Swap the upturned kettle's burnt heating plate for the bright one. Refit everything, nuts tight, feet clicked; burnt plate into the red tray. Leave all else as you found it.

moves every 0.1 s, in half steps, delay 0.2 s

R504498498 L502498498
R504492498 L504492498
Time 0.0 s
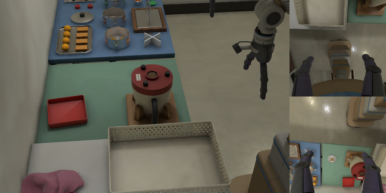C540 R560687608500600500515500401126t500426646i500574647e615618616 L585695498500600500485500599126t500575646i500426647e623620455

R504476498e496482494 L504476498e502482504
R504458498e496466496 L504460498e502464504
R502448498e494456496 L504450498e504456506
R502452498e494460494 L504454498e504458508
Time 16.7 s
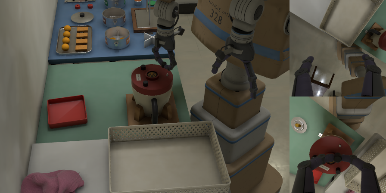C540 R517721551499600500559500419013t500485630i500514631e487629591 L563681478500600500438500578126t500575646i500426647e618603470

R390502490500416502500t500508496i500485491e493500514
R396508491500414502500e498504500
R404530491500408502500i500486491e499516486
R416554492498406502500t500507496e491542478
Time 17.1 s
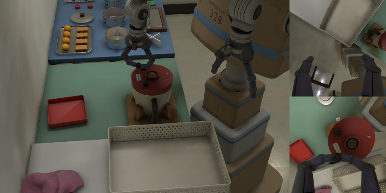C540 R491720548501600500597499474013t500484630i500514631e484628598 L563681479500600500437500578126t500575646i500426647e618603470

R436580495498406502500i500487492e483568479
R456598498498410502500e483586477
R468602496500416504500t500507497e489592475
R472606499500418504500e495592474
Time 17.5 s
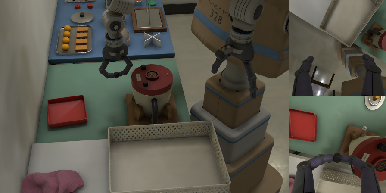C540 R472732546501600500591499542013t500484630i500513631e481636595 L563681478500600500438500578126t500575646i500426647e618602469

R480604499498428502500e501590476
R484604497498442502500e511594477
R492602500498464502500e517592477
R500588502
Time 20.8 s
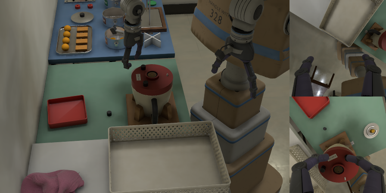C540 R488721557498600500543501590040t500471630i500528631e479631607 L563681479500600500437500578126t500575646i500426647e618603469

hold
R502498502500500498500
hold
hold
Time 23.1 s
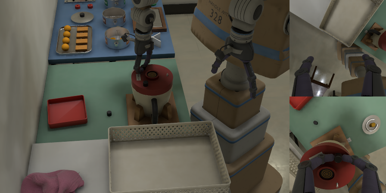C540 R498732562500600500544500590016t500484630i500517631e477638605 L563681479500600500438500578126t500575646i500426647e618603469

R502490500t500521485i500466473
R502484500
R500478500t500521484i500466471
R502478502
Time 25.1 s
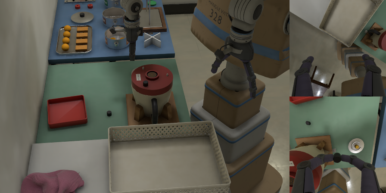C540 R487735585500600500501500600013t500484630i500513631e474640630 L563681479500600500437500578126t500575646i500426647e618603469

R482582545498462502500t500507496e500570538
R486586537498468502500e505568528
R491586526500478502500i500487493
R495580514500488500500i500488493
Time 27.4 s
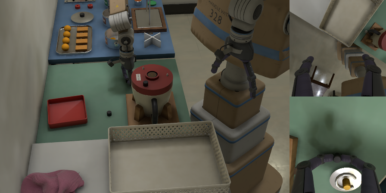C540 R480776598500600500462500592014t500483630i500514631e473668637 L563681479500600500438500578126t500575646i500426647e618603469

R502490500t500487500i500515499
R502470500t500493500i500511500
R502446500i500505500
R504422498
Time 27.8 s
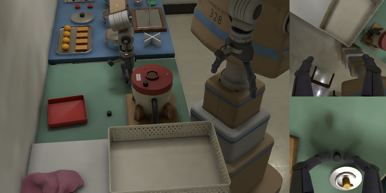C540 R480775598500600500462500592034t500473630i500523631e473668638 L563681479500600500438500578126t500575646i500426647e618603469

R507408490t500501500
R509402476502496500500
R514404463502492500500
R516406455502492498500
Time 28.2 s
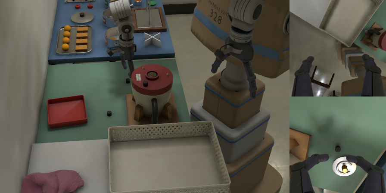C540 R481760597500600499462501592041t500471630i500528631e473660641 L563681479500600500438500578126t500575646i500426647e618603470

R516410453502492498500e498440456
R519408451500492500500e504428452
R521410449500492500500e510422452
R521420441502490498500e515428441
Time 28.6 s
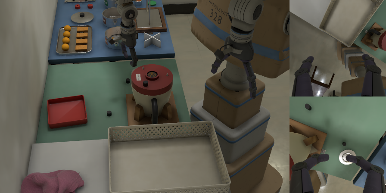C540 R483740588500600500457500590040t500471630i500528631e473648635 L563681479500600500437501578126t500575646i500426647e618603469

R526436429502490498500e516446429
R528460417500492500500e514468419
R531482407500492500500e517484405
R533494404500492500500
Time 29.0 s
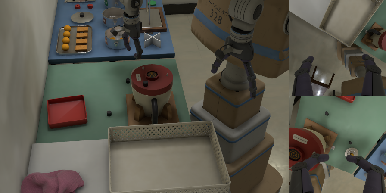C540 R488723575500600500450500587040t500471630i500528631e476633623 L563681479500600500438501578126t500575646i500426647e618603470

R533500406498492500500
R533502408498492500500
R531502409498492500500
R526500427498494500500
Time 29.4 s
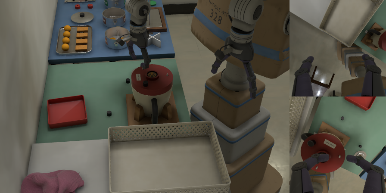C540 R494721554500600501445499584040t500471630i500528631e481631602 L563681479500600500438500578126t500575646i500426647e618603470

R519498449498494500500
R511498475
hold
R500498502
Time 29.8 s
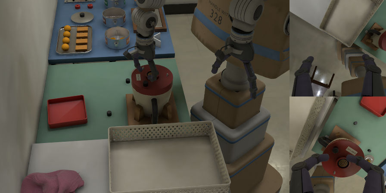C540 R500722538500600501441500581040t500471630i500528631e488632586 L563681478500600500438500578126t500575646i500426647e618603470

hold
hold
hold
hold
hold
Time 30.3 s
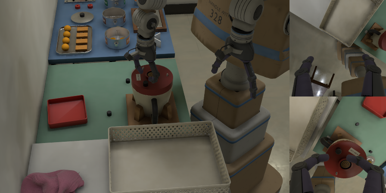C540 R500722537500600500441500580040t500471630i500528631e488632586 L563681479500600500438500578126t500575646i500426647e618603470

hold
hold
R500498506
hold
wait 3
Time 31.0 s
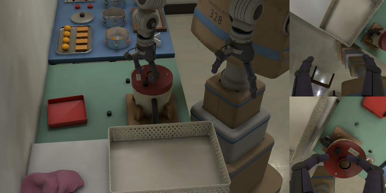C540 R500722537500600500441500580040t500471630i500528631e488632586 L563681479500600500438500578126t500575646i500426647e618603469

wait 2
R500518504t500505500i500495500
R500538506
R500540504i500495500
R500532502t500503500i500495500
R500520502i500495500
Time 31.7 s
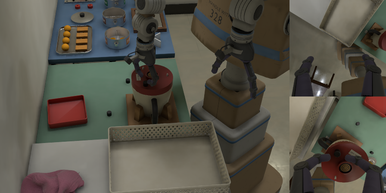C540 R500728538500600500441500581032t500475630i500525631e487635586 L563681479500600500438500578126t500575646i500426647e618603469

R502512504t500497500i500495500
Ri500495500
R500500502i500495500
Ri500495500
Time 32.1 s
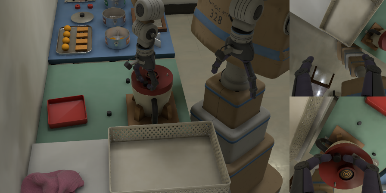C540 R500732538500600500441500580027t500476630i500519631e486639585 L563681479500600500438500578126t500575646i500426647e618603470

Ri500495500
Ri500495500
Rt500503500i500499500
Rt500512496i500487492
Rt500520490i500476482
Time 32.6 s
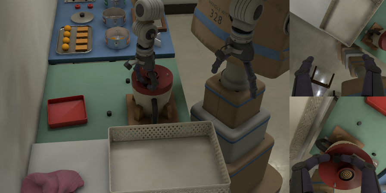C540 R499732538500600500441500581023t500474630i500514631e486639585 L563681479500600500438500578126t500575646i500426647e618603469

Rt500523486i500469473
R504496500t500519488
R504490500t500521487i500468473
R504484500
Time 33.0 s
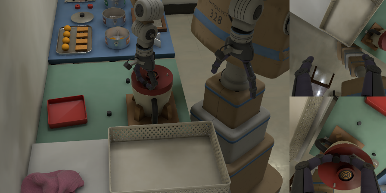C540 R499732538500600500441500581014t500481628i500512629e486639585 L563681479500600500438500578126t500575646i500426647e618603470

R504478500t500521486i500467471
R504474500i500467469
R502480502
R500484502
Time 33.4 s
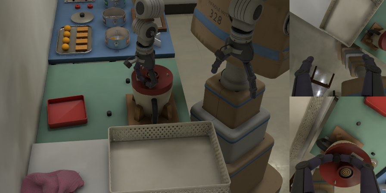C540 R499730537500600500441500580013t500482629i500512631e487638585 L563681479500600500438500578126t500575646i500426647e619603470

R500488502
hold
hold
hold
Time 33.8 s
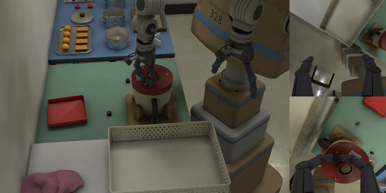C540 R499727537500600500441500580013t500482629i500512631e487636586 L563681478500600500437500578126t500575646i500426647e618603469

R498474508t500518488i500470474
R493454520t500514491i500474479
R479462551t500511494i500478484
R464480578t500510495i500481486e470480573
R455492592t500509496i500482488
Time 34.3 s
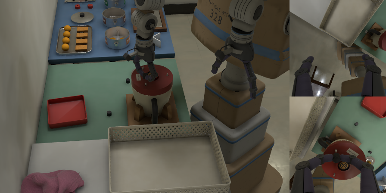C540 R499722539500600500441500581013t500482629i500512631e486633588 L563681478500600500438500578126t500575646i500426647e618603469

R453500596t500508496i500484489
R455508594t500507496i500485490
R457516592t500506497i500488492
R460532586t500503499i500492495
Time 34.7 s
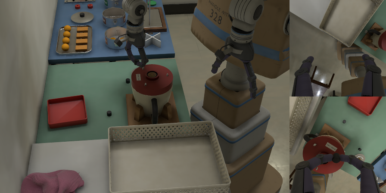C540 R491720555500600499441501580013t500481629i500511631e479630607 L563681479500600500438500578126t500575646i500426647e618603469

R464548578t500502499i500494496
R468562570
R471572565
R471574561500500502500
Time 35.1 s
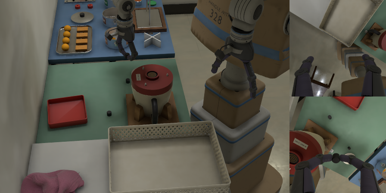C540 R481726574501600500441501580014t500480630i500511631e475636625 L563681479500600500437500578126t500575646i500426647e618603469

R471576561
R473574561t500505498i500493496e500562546
R473576559i500492495e502564544
R477580549t500506497i500491494e505554528
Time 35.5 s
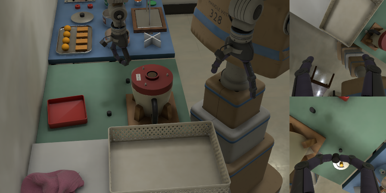C540 R473745590501600500441501580014t500480630i500511630e473647636 L563681479500600500437500578126t500575646i500426647e618603469

R484584535t500507497i500489494e502550508
R493582520i500488493e502556500
R500572506t500507497
R502554500
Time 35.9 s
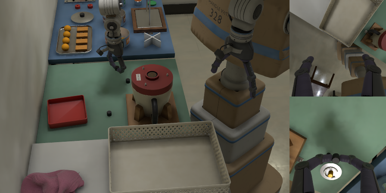C540 R468763600501600500441500581014t500480629i500511630e474660642 L563681479500600500438500578126t500575646i500426647e618603469

R502534498
R504516498t500506498i500490495
Rt500503499i500494497
Ri500495497
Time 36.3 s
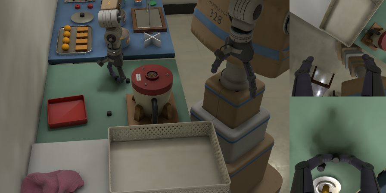C540 R467776601500600500441500580013t500480629i500511630e474668640 L563681479500600500438500578126t500575646i500426647e618603469

hold
Rt500503499
hold
hold
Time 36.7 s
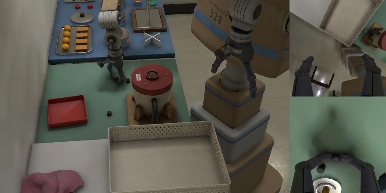C540 R468777601500600500441500580014t500480629i500511630e474669640 L563681479500600500438500578126t500575646i500426647e618603469

R504496498
hold
hold
hold
R502496500t500502499i500497499
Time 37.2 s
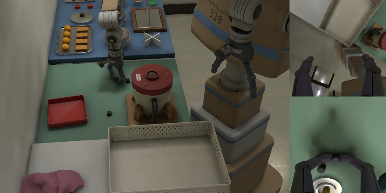C540 R468777601500600500441500580014t500480630i500511630e474669640 L563681479500600500438500578126t500575646i500426647e618603469

R502494500t500500499i500499500
Rt500498500i500502500
R502494500t500496500i500504500
R502494500t500490500i500514499
R502490500t500489500i500517500
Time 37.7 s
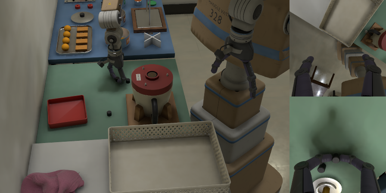C540 R468776601500600500441500580016t500479629i500512631e474668640 L563681479500600500438500578126t500575646i500426647e618603469

R502476500t500495501i500513500
R502458498t500501500i500506500
R502438498
R502426500
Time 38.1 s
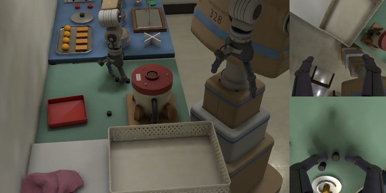C540 R468774601500600500441500580041t500469630i500526630e474667641 L563681479500600500438500578126t500575646i500426647e618603469

R504436502
R502452500
R502476500
R502492500
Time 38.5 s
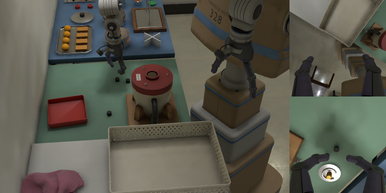C540 R468761601500600499441500580039t500472630i500528630e474660646 L563681479500600500438500578126t500575646i500426647e618603469

hold
hold
Rt500500501i500500501
Rt500495506i500506506
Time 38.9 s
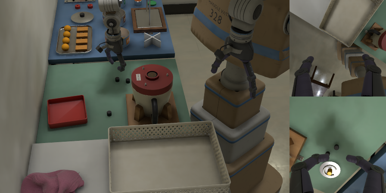C540 R468758601500600500441500580039t500472630i500528630e475659646 L563681479500600500438500578126t500575646i500426647e618603469

Rt500481515i500520515
Rt500468516i500535516
Rt500464510i500538510
Rt500473502i500527502
Rt500485499
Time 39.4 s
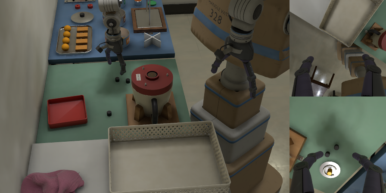C540 R468758601500600500441500580091t500447646i500554647e475659646 L563681479500600500438500578126t500575646i500426647e618603469

hold
hold
R504468496t500505500i500494500
R508438492t500513500i500488500
R519414479500492500500i500488500
